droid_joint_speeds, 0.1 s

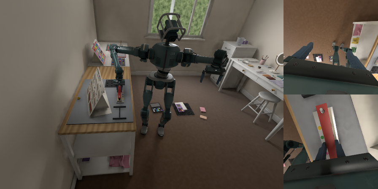R joints 89 100 -116 126 -109 59 16, 298 -412 78, 16 4 -99, 24 -97 0, 27. L joints 108 52 -80 83 99 -116 34, 478 327 400, 0 0 -100, 0 -100 0, 110. Torso joints 413. Base. Camera 1451 -95 906, -81 -6 -59, -13 99 7

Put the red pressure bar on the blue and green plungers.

[-0.01, 0.00, -0.01, 0.00, -0.01, -0.01, 0.01, 0.84, 0.00, 0.00, 0.00, 0.00, 0.00, 0.00, 0.00, 0.00, 0.000, 0.000, 0.000, 0.00]
